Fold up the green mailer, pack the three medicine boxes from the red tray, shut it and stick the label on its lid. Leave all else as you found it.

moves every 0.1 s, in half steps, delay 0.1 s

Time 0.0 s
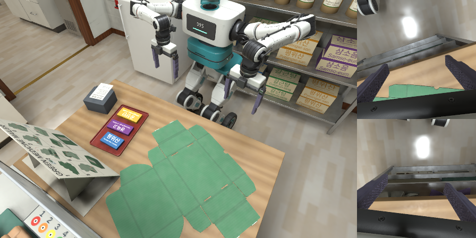C551 R478680480500600500574500433128e443624545 L562672409500600500574500433128e622610455

hold
R500496500 L500496500
R500484500e500484500 L500484500e500484500
R500468500e500468500 L500468500e500466500
R500456500e500458500 L500456500e500458500
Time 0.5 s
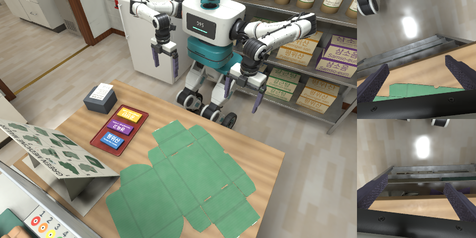C551 R478676480500600500574500433128e443620545 L562668409500600500574500433128e621606455

R500448500e503454500 L500448500e499456502
R500452500e503456500 L500454500e499458502
R500462500e500462500 L500462500e500462500
R500466500e500464500 L500464500e500462500
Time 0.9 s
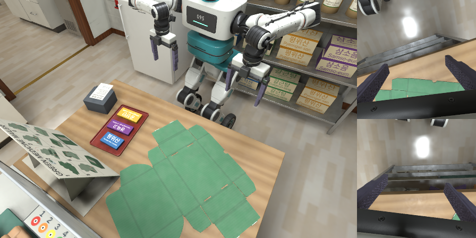C551 R478665480500600500574500433128e443610545 L562658409500600500574500433128e621596455

R500464500e500462500 L500462500e500462500
R500462500e500462500 L500462500e500462500
R500462500e500462500 L500464500e501462498
R500466500e498462499 L500468500e501462498
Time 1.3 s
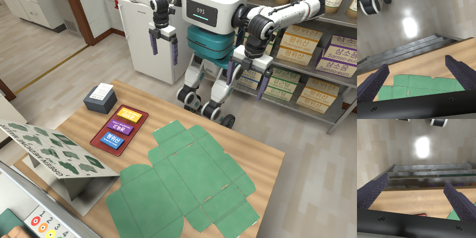C551 R478657480500600500574500433128e443602545 L562649409500600500574500433128e621588455

R500474500e497468500 L500476500e503466500
Re497484500 L500488500
hold
R500500500
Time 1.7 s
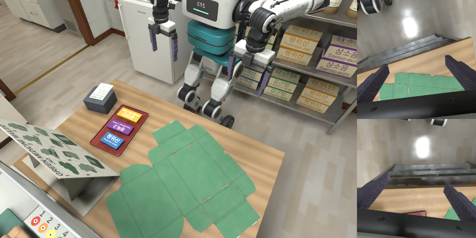C551 R478654480500600500574500433128e443598545 L562646409500600500574500433128e621583455

hold
hold
hold
L501500498
L501502496498498503500
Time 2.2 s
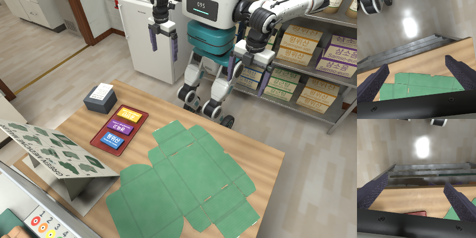C551 R478654480500600500574500433128e443598545 L562646409500600500574500433128e621583455

L499508492498494506500
L499512487496490509500
L497514483494486513500
L495516479493484517500e525520506
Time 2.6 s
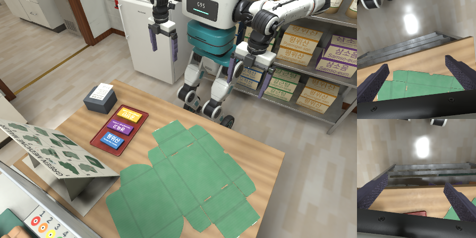C551 R478654480500600500574500433128e443598545 L561648407494600497578503437128e625587455

L491520474493482520500e527522507
L487524474491480523500e531532505
L481526472490476528500e535540505
L473526472493476531500e535546505
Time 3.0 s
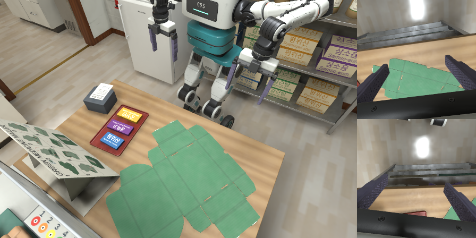C551 R478653480500600500574500433128e443598545 L560652402482598491584511447128e630591456

L465524473494476537500e535554505
L451522476496474541500e534560507
L439518479498474545500e528570502
L428512484497478549500e523576502
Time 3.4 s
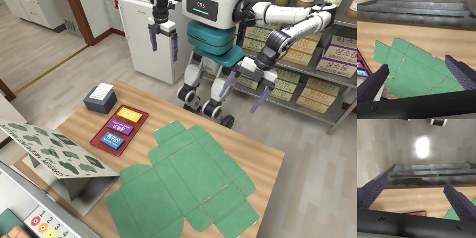C551 R478654480500600500574500433128e443598545 L550658396455587480586537466128e639606457

L420504485495482553500e516580501
L412498487492486550500e508584496
Re498498499 L406490491487492550500e497586493
L406482495480498549500e491588496
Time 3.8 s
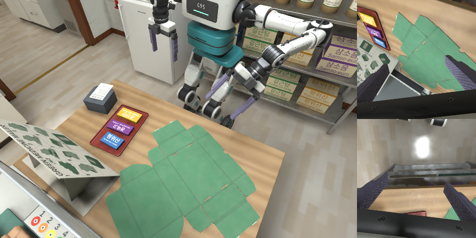C551 R478653480500600500574500433128e443598545 L532659393429563469570566474128e641624457

L394468509473506549500e480582491
L392460525468510549500e471576489
L394438540463512550500e464572489
L401418550452514547500e458564487
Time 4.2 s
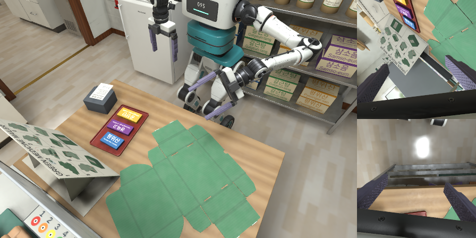C551 R478654480500600500574500433128e443598545 L508651397410525464540581456128e635642454

L416406546439514542500
L433408536428510533500
L450418526420504520500e450520477
L458428529415502514500e454506475
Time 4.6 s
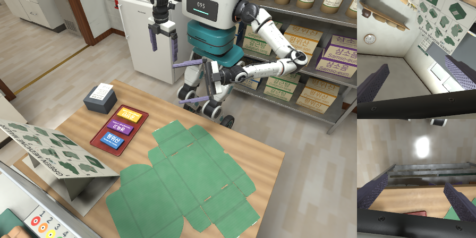C551 R478653480500600500574500433128e443598545 L491631406406482472513557419128e623651450

L459442542413504510500e454500475
L456454559411506509500
L453470577411510506500
L451490590412514504500
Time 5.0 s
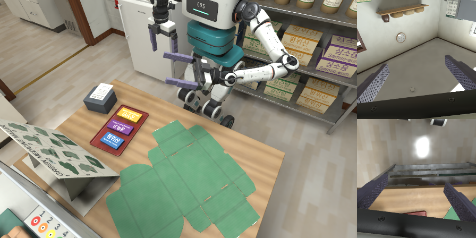C551 R478653480500600500574500433128e443598545 L481619417407462497507492401128e612650445

L454510597411518501500
L459532601411522499500
L465552595413524495500
L473572584415526492500
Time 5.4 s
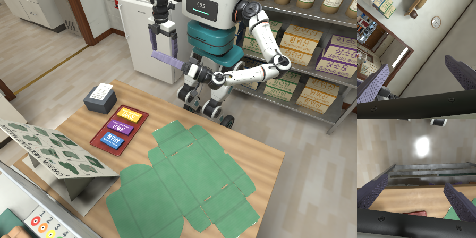C551 R478653480500600500574500433128e443598545 L472621436410469530496436423128e604647441

L482586571416530488500
L495598553417530486500
L505606531421530484500
L516608509426530480500e464454489
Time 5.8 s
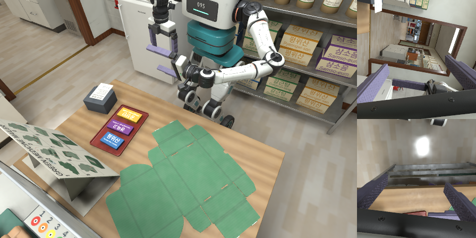C551 R478653480500600500574500433128e443598545 L469643453421511560477403488128e592637437

L525602488430530475500e462450491
L534592472433530473500e463452494
L540582460437528471500e468454497
L546568449441526469500e471452499
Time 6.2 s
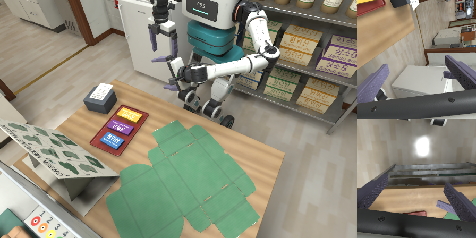C551 R478654480500600500574500433128e443598545 L475665450442557558465418545128e584627435

L551554441447524468500e470452501
L552538436451520468500
L553522435454518468500
L551510433459514469500
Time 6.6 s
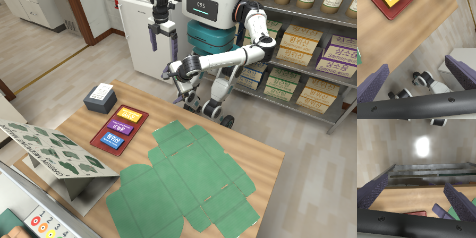C551 R478653480500600500574500433128e443598545 L486676436468587537460452578128e578617436

L546500437463512472500
L541492441468508475500
L537486448473506479500
L533484457477504481500
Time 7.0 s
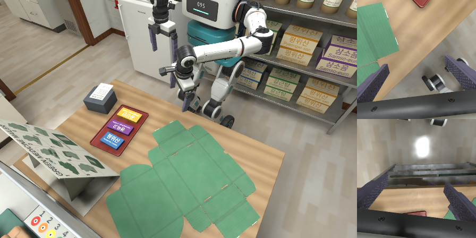C551 R478653480500600500574500433128e443598545 L496675422489599513461484590128e574610437

L524486466481502485500
L518490474488502489500
L511492484492502494500
L505496493
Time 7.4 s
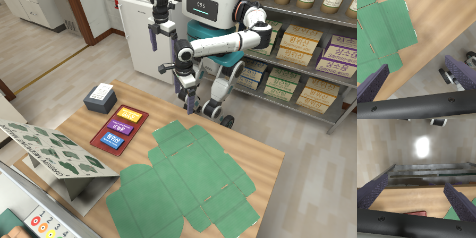C551 R478653480500600500574500433128e443598545 L501672415499600502462498592128e573608438

hold
hold
hold
R497500500500506500500
R494500501500512500500
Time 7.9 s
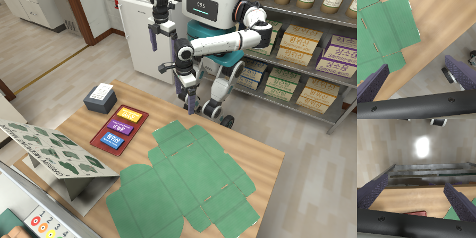C551 R478653480500600500574500432128e443598545 L502672414500600500462500592128e573607438

R486502502500522500500
R481504503500534500500
R474504506500546500500
R468504507500558500500
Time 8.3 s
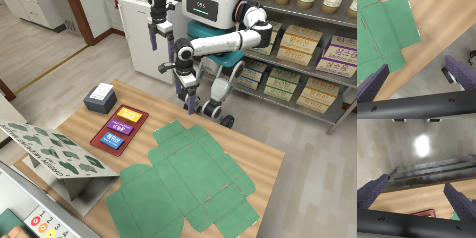C551 R475654480500600500557500418128e441598547 L501672415500600500462500592128e573607438

R463504508500568500500
R459504510500574500500e486490524
R458506512500576500500e486488527
R459506510500576500500
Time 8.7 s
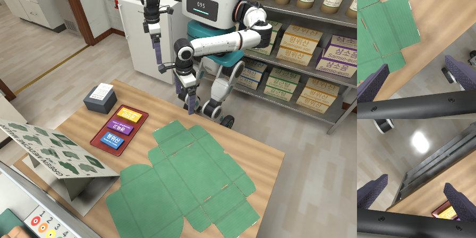C551 R466655482500600500507500400128e438596552 L501672415499600500462500592128e573607438

R457506509500578500500
R457504509500578500500
R457506509500578500500
R456508511500578500500
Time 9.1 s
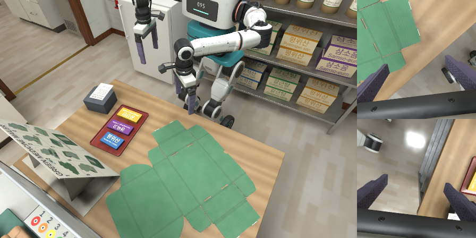C551 R457656485500600500449500414128e435596557 L501672415499600500462500592128e573607438

R455510512500576500500
R453510511500576500500
R451512510500578500500e492494519
R451516510500578500500
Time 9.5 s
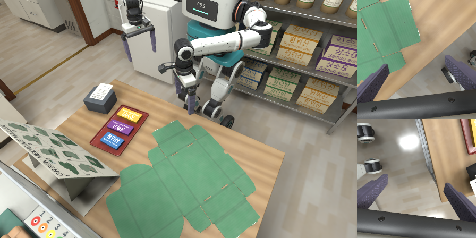C551 R448658487501600500413500452128e433596560 L501672415499600500462500592128e573607438

R450518512502576501500
R448520512500576503500
R448522512499578502500
R446524514500578500500
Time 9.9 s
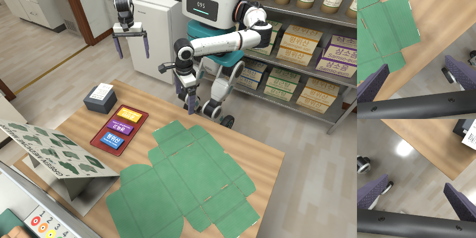C551 R435663490500600500402500517128e430597565 L501672415500600500462500592128e573607438

R445524513500576500500
R446524511500576500500
R451522510500570500500
R459518510499562502500e497500508
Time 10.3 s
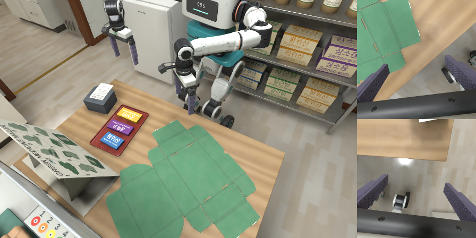C551 R423668493501600500429500570128e428599568 L501672415500600500462500592128e573607438

R464516509499550502500
R471510507500538500500
R481508503502526501500
R489506502502514501500
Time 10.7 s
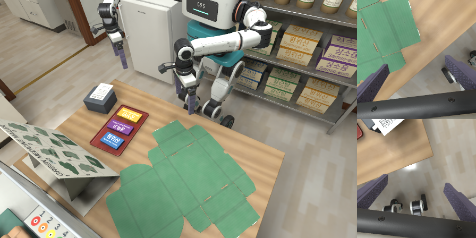C551 R416671494501600500458500591128e428599568 L501672415500600500462500592128e573607438

R496502502500506500500
hold
hold
R501500498
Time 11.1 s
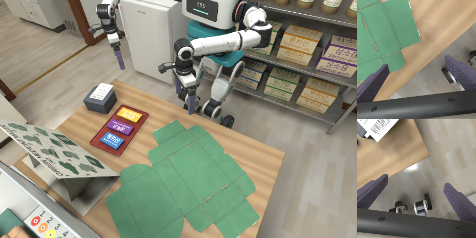C551 R415672495500600500462500593128e428600569 L501672415500600500462500592128e573607438

hold
hold
B500500502
B500500508
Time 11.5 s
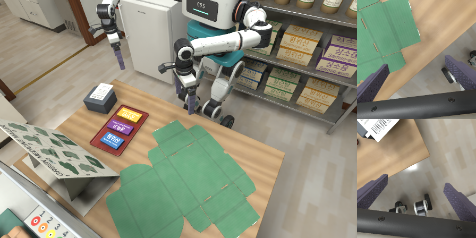C551 R415672495500600500462500592128e428600568 L502672415500600500462500592128e573607438

B500500517
B500500526
R501500498 L503500500 B500500534
L503500500 B500500542
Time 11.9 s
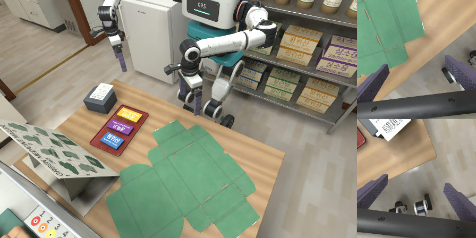C551 R419672486500600500456500590128e428600559 L511672412500600500456500590128e583607440

R501500498 B500500549
B500500556
L503500500 B500500562
B500500567
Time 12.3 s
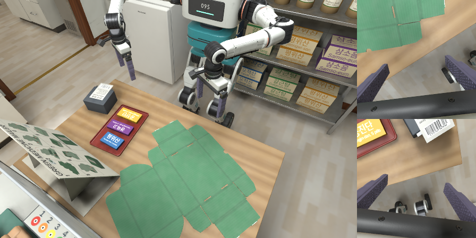C551 R433672466500600500442500582128e431600538 L536672407500600500442500582128e604607447

R501500498 L500500500501498498500 B500500571
L500500500 B500500575
L502500501500500500500 B500500577
L502500501 B500500578
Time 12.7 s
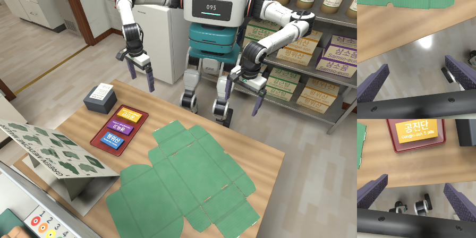C551 R455672445500600500427500569128e437600517 L567672407500600500427500568128e622607458

B500500579
B500500579
B500500577
B500500574
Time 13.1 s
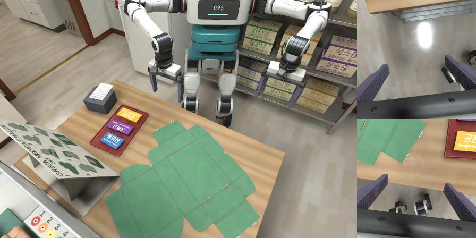C551 R491672423500600501411500546128e456600485 L609672418500600500411500546128e651607484

B500500571
B500500567
B500500561
B500500555
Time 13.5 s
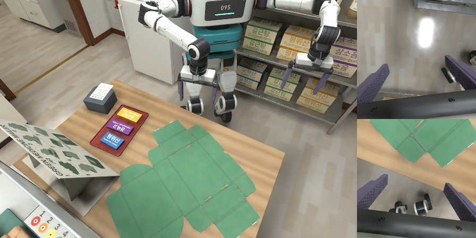C551 R519672414500600501404500528128e470600470 L636672431500600500404500528128e663607502

L498500499 B500500549
B500500542
R497500500 B500500533
L498500499 B500500525
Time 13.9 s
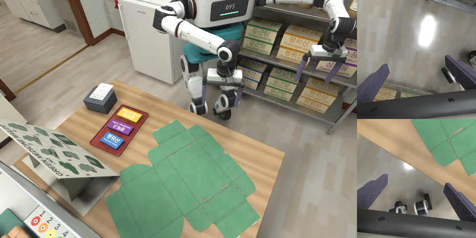C551 R544672411500600500401500512128e487600457 L656672447500600500401500511128e671607523

B500500517
R498500499 L498500499 B500500508
L498500499 B503500501
B511500499
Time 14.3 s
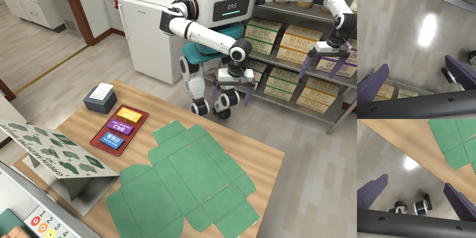C551 R550672410500600500400500507128e490600455 L661672452500600500400500507128e673607526

B521500500
R501502498 B531500500
B540500500
B547500500
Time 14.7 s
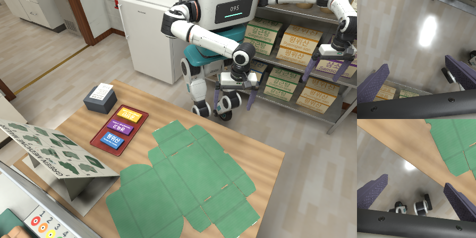C551 R554672400500600500400500508128e495600443 L664672442500600500400500507128e677607513

B553500500
B559500500
B563500500
B565500500
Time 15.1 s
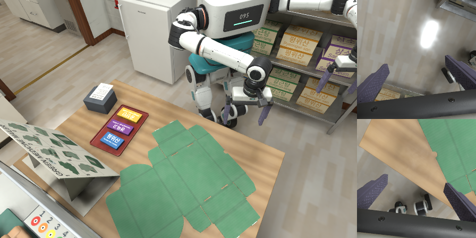C551 R563672377500600500400500508128e504600419 L673672418500600500400500507128e686607489

B566500500
B565500500
B563500499
B559500499
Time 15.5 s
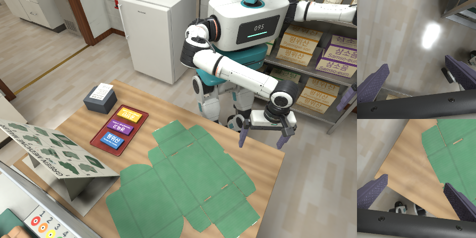C551 R573672349500600500400500508128e514600391 L684672391500600500400500507128e697607462

B555500500
B549500500
B541500500
B533500500
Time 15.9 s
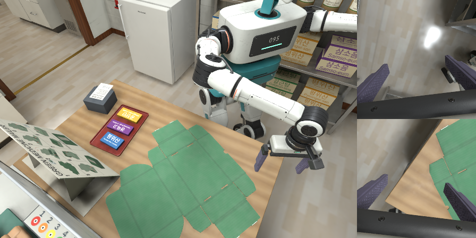C551 R581672327500600501400500508128e522600371 L692672368500600500400500507128e705607441

B524500500
B514500500
B505500499
B500500494
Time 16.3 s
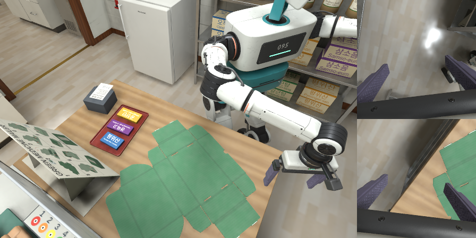C551 R585672318500600501400500508128e525600364 L695672359500600500400500507128e707607434

B499500485
B500500475
L498500499 B501500465
R498500499 L497500498500502500500 B501500456
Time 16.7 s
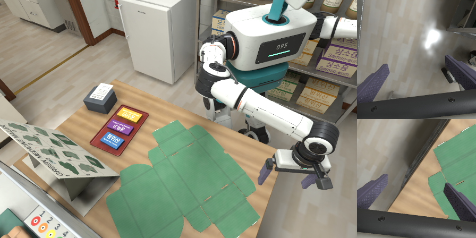C551 R576672319500600500401500514128e517600369 L689672354500600500401500513128e704607425

R497500500 B500500448
R497500500 B500500441
B500500435
B500500430
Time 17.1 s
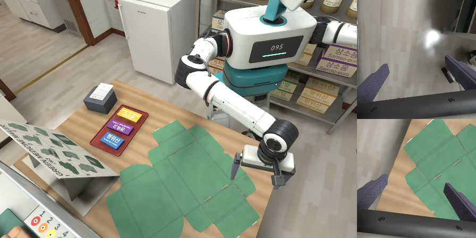C551 R550672323500600500405500530128e499600383 L667672338500600500405500531128e694607404

L498500499 B500500426
R499500502 B500500423
B500500422
B500500423
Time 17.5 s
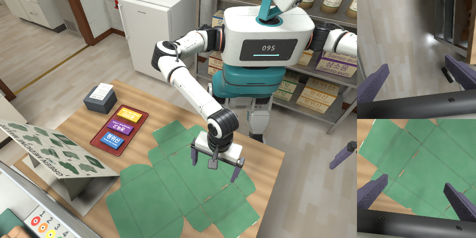C551 R516672336500600500414500552128e481600406 L633672322500600500415500552128e674607381

B500500425
B500500428
B500500432
B500500437
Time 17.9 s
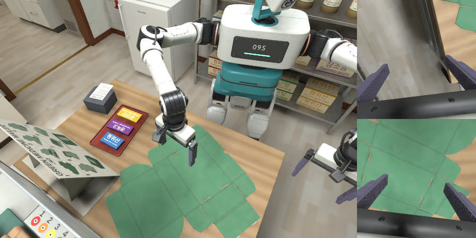C551 R487672355500600500428500570128e469600432 L598672316500600500429500570128e652607363

B500500443
R501500498 L503500500 B500500451
B500500460
B500500469
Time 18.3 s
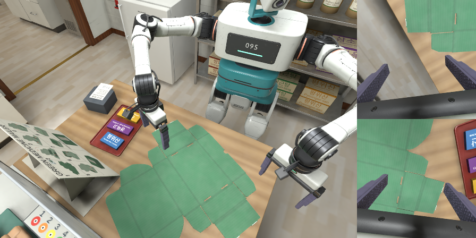C551 R469672374500600500441500581128e464600450 L572672316500600500442500581128e634607354

B500500478
R501500498 B500500488
R502500497 L503500500
hold
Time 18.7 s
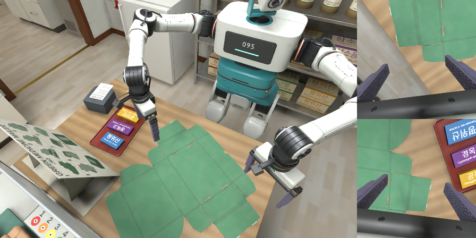C551 R464672380500600500446500584128e464600455 L563672317500600500446500584128e630607352

hold
hold
R500516500500500500460 L500514500500500500460
R500532500500500500460 L500532500500500500460
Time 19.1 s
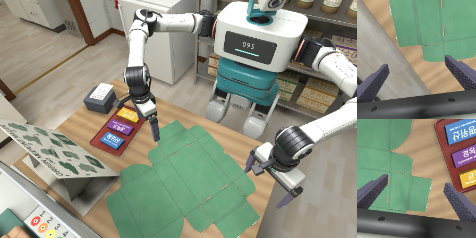C551 R464672380500600500446500584128e464600455 L564672317500600500446500584128e630607352

R499552502500500500460 L500552500500500500460
R499564502500500500460 L500564503
R499570502500500500460 L500570503500500500460
R500570500500500500460 L500570500500498500460
